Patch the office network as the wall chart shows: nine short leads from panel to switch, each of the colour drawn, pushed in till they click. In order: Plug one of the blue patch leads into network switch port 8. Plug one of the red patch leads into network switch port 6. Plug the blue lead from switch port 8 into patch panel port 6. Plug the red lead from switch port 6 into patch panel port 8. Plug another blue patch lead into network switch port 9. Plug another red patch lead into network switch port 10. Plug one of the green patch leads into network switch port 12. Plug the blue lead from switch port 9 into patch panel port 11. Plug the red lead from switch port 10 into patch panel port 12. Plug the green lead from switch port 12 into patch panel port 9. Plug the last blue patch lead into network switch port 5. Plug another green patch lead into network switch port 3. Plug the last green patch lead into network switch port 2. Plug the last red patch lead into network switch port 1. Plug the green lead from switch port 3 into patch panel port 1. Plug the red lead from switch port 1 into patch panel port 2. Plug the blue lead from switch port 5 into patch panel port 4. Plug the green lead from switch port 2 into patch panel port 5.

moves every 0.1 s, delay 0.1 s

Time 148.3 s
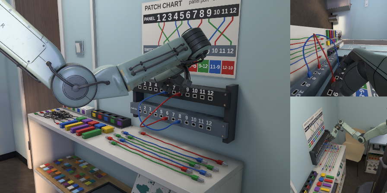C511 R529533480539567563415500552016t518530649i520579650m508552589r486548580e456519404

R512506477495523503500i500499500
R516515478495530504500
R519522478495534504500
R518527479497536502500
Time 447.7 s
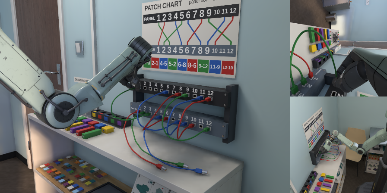C511 R489539524537565566412500548000t521543648i522563650m508552585r487549575e439537424

R503500503t502533485i507465481m500500496r500501497
R505500505t503536483i508462478m500500496r500501497
R507500508m500500496r500501497
R509501510i508461478m500500497r500501497
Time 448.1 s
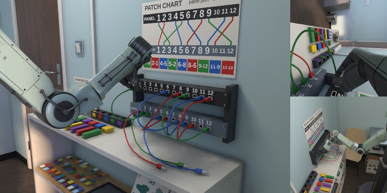C511 R489539524536566566412500548000t522545647i523563650m508552580r487550571e440537425

R511501513m500501497r500501497
R512501514
R513502515
R514502515i508459478m500501499r500501499
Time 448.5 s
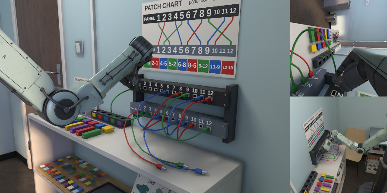C511 R490539524536566566412500548000t525548646i523565651m508553576r487551568e441536426

hold
R513502515
Rt499532485i508458477
R512502514t499531486
R507501508501499500500t497521492i505470486m500500503r500499503
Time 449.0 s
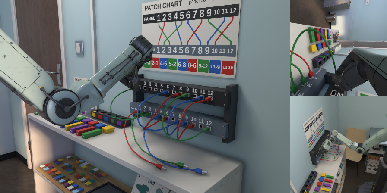C511 R490539525536566566412500548000t526549646i523565651m508554576r486552567e441536426

R501500502t495501499i500497498m500499507r500498506
R499499499t494487502i498514500m500499512r500497511
R498496498t493485502i497518500m499499510r500498509
R497490493501500499500t494483502i498515498m499500507r500499506
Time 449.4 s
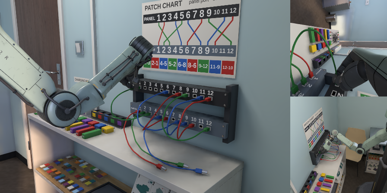C511 R489539524536566566412500548000t524545647i522570651m508552585r487549576e440537425

R496485488500501499500t494487501i499504499
R493484479499506500500t499497500m500500501r500500501
R492486471498511501500t501502500i500498501
R491492462497518502500t502504500
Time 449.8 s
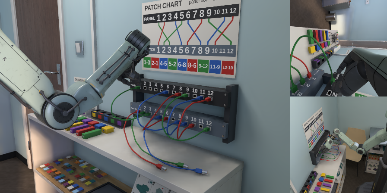C511 R487533517540566563415501553016t518531649i520580650m508552589r487548579e437540421

R491498457496523503500
R492505452496528504500
R494510447497532504500
R495515446498534504500
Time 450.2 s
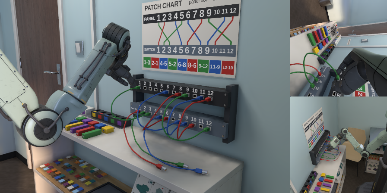C511 R484533496556571542440500580013t519534649i520579650m508552589r487548579e424550410

R497520448499535504500
R499527452500535503500
R502534456501534501500
R505541461501533500500
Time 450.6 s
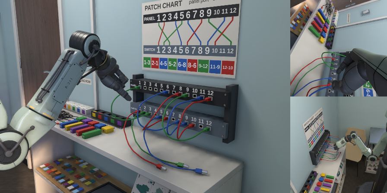C511 R484543473565575509488498599013t519534649i520579650m508552589r487548579e405558395

R508546466501533499500
R512550471500532497500
R516551476500530495500
R521551480499528494500
